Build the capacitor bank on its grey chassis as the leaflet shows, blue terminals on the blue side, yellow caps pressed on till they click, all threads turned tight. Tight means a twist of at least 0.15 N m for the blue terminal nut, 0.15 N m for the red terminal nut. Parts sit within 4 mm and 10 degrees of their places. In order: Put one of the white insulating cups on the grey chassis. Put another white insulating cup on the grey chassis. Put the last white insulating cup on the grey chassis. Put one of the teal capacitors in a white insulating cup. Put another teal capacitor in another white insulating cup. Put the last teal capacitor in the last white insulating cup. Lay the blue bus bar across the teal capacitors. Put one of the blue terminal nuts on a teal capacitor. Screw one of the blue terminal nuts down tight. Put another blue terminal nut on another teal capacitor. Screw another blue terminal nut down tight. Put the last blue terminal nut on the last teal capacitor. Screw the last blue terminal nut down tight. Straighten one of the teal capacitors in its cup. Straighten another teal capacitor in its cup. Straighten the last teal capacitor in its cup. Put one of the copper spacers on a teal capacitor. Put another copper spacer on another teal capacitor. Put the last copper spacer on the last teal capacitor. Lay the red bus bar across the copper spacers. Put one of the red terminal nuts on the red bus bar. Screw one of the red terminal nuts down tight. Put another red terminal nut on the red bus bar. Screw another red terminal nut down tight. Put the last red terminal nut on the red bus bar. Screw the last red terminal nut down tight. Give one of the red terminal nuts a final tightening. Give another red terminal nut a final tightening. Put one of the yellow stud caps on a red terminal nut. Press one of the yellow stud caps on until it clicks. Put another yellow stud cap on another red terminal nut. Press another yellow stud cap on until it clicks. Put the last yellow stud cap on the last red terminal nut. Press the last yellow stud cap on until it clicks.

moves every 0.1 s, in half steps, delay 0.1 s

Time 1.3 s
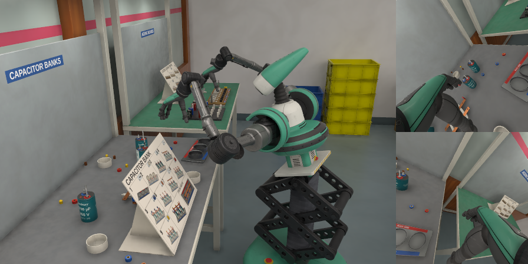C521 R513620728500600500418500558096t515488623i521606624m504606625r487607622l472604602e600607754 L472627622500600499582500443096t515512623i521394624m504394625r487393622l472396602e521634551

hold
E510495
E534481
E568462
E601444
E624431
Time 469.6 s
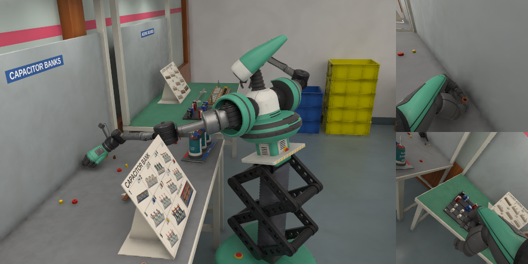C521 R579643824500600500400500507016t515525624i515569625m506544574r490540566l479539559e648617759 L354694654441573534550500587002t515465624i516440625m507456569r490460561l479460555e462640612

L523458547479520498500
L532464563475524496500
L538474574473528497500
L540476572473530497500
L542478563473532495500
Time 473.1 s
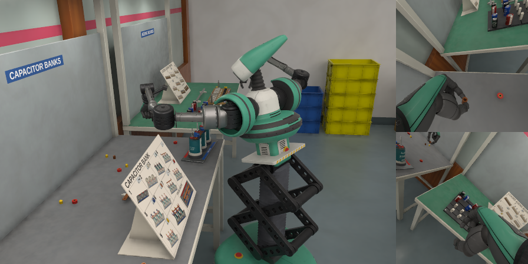C521 R579643824500600500400500507016t515525624i515569625m506544574r490540566l479539559e648617759 L439661713526595484535476410002t516465624i516440625m507456568r490459560l479460555e460624620

L558484506502534477500
L560484505504534477500
L562486505504534477500
L562484503506534477500
L565484502506532475500t499496499e501506516
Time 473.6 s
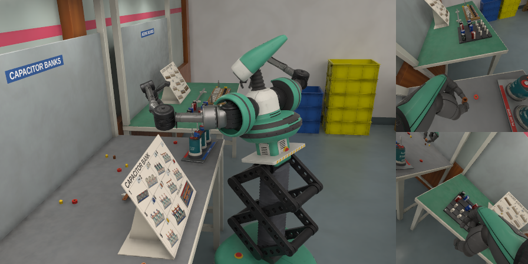C521 R579643824500600500400500507016t515525624i515569625m506544574r490540566l479539559e648617759 L453657714537590478505474404002t516465624i516440625m507456568r490459560l479460555e460625623

L567484500506532475500
L569484500507532474500t500494498i501505499
L571484497509530474500t500495498i500504499m500500499r499500499l500500499
L575484497509528474500i501505499
L582484495509528474500t500494498i501506498m500500498r500499499l500499499
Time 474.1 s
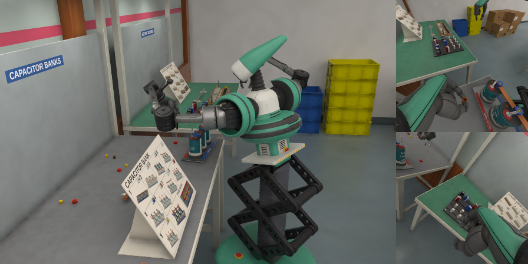C521 R579643824500600500400500507016t515525624i515569625m506544574r490540566l479539559e648617759 L471653714549582471473483405002t515465624i516440625m507456567r490459560l479460554e461629627

L586484494509528474500t501495499i501505499r500499499l500499499
L593484495510524476500t501494498i501506498r500499499e503520506
L595486497509520480500t501493498m500500499r500500498l500500499e503516504
L579498500504512487500t500492498i501508498m500499498r500499498l500500499e502514502
L555508502t500491497i501508497l500499498
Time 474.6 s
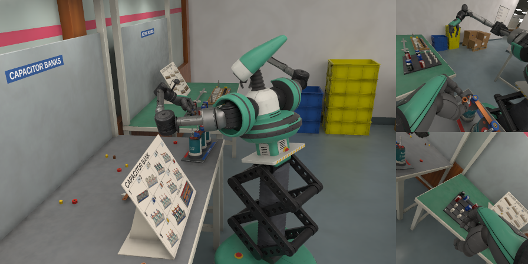C521 R579643824500600500400500507016t515525624i515569625m506544574r490540566l479539559e648617759 L494649713558574465450498413002t516465624i516441625m507456565r490458558l478459553e462634629

L527508503r500499499
Lt501494498i501505498m500500499
L500500500t500497499i500503499m500501501r500501501l501501501
Lm500501502r500501502l501501502
Lm500501503r500501502l501501502
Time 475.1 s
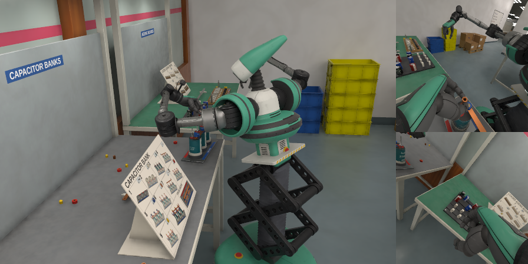C521 R579643824500600500400500507016t515525624i515569625m506544574r490540566l479539559e648617759 L501650713559572464449500414002t515465624i516440625m507455564r490457557l478458551e462635629

L500504500r500501502l500501502
L500508500
L500512500
L500512502
L500512502
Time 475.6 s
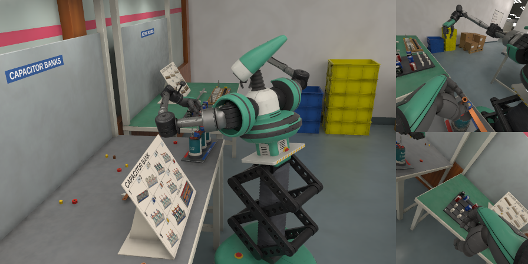C521 R579643824500600500400500507016t515525624i515569625m506544574r490540566l479539559e648617759 L501652713559572464449500414002t515465624i516440625m507456567r490459560l478460554e462636629

L502510500
L500510500
L500512500
L500512500
L500510500
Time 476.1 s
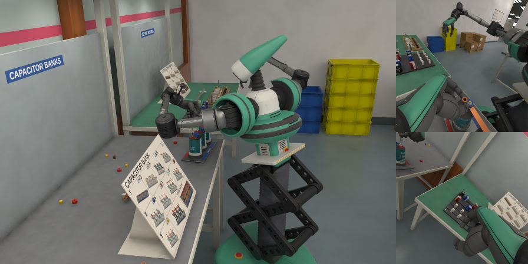C521 R579643824500600500400500507016t515525624i515569625m506544574r490540566l479539559e648617759 L501655714559572464449500414002t515465624i516440625m507456567r490459560l478460554e462637629

L500510500
L500512500
L500512498
L500510498
L500510500
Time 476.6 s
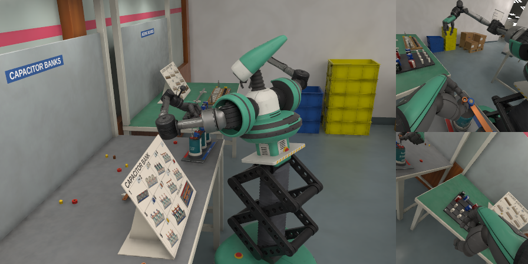C521 R579643824500600500400500507016t515525624i515569625m506544574r490540566l479539559e648617759 L501658714559572464449500414002t515465624i516440625m507456567r490459560l478460554e462639629

L502512500
L500512500
L500512500
L500510500
L500510500
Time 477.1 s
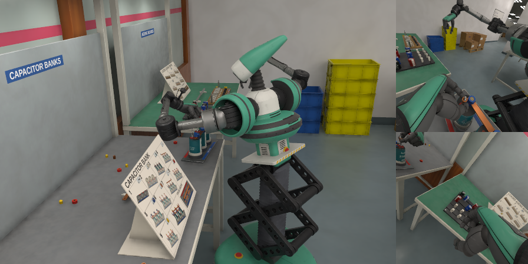C521 R579643824500600500400500507016t515525624i515569625m506544574r490540566l479539559e648617759 L501661714559572464449500414002t515465624i516440625m507456567r490459560l478460554e463640629

L500510498
L500512500
L500512500
L500512500
L500508500
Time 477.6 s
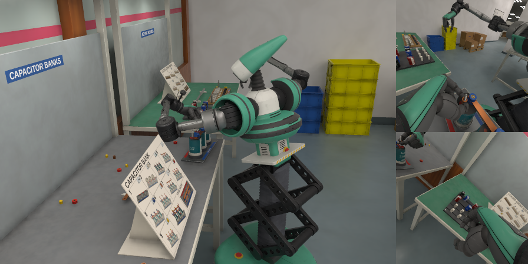C521 R579643824500600500400500507016t515525624i515569625m506544574r490540566l479539559e648617759 L501664714559572464449500414002t515465624i516440625m507456567r490459560l478460554e463641628

L500504500
hold
hold
Lt500498500i500502500m500500501
Lt500499500i500501500m500500501
Lt500501500i500499500m500500499
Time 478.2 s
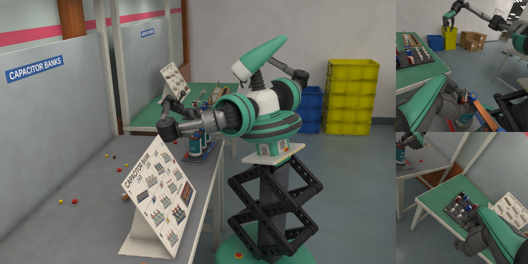C521 R579643824500600500400500507016t515525624i515569625m506544574r490540566l479539559e648617759 L501665714559572464449500414002t515465624i516440625m507456567r490459560l478460554e463642628

Lt500502500i500499500m500500499
Lt500502500i500498500
Lt500502500i500498500
Lt500503500m500500502r500500502l500500502
Lt500503500i500498500r500500503l500501503
Lr500500503l501501504
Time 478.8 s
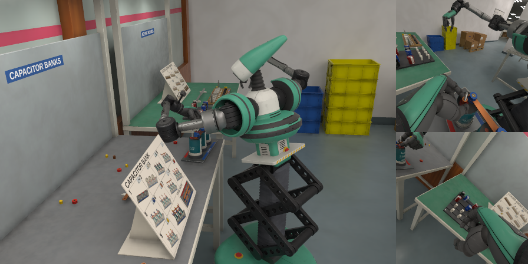C521 R579643824500600500400500507016t515525624i515569625m506544574r490540566l479539559e648617759 L501666714559572464449500414007t515468624i516437625m507456567r490459560l478460555e463642628

Li499499500m499500502
Lt500501500r500500502
Lm500500502r500500502l500500501
Lm500500502l500500501
Lm500500502r500501501
Lm500500502r500501501
Lm500500502
Lm500500502
L500492498m500500502
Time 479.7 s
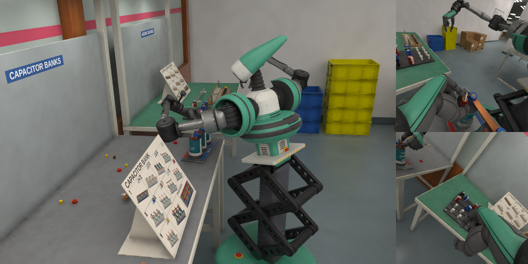C521 R579643824500600500400500507016t515525624i515569625m506544574r490540566l479539559e648617759 L501665714559572464449500414010t515471624i515436625m506457572r490460566l479461559e463642628

L500478498e497486496
L500462500e496478499
L502448500
L502448500
L502454498
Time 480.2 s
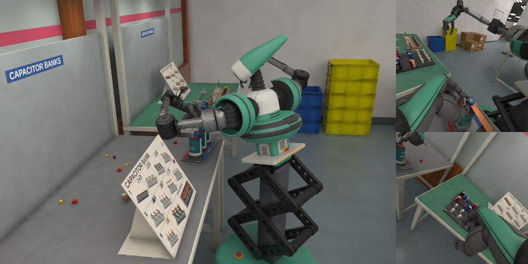C521 R579643824500600500400500507016t515525624i515569625m506544574r490540566l479539559e648617759 L501657714559573465449500414010t515471624i515436625m507457574r490460566l479461559e462638628

L500468498
hold
L500496500
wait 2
Li500499500
Lt500508502i500490502m499499508
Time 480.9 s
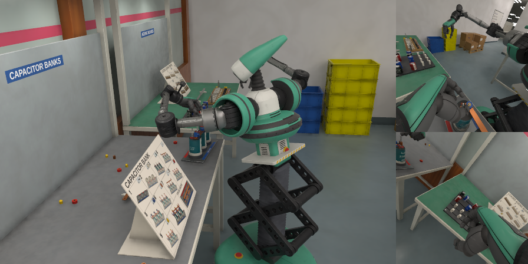C521 R579643824500600500400500507016t515525624i515569625m506544574r490540566l479539559e648617759 L501652714559572464449500414010t515471624i515436625m507457574r490460566l479461559e462636629

Lt500521502i500477502m498492528
Lt500533500i507467499m498465545
Lt500532497i506473497m498445539
Li506482497m501450520
Li504492499m503471504
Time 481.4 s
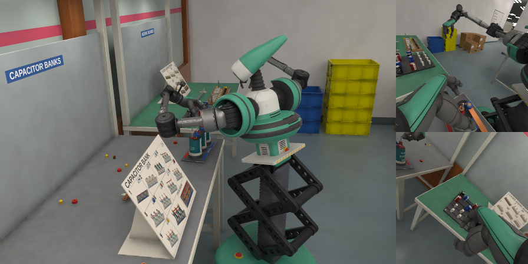C521 R579643824500600500400500507016t515525624i515569625m506544574r490540566l479539559e648617759 L501652714559572464449500414085t515507624i521399625m504413625r490460566l479461559e462636629

Lm502488499
Lm501495499
Lm500498500
hold
L495500497t500492501i500503500m500505500
L474502491t500486501i500509500m500510500
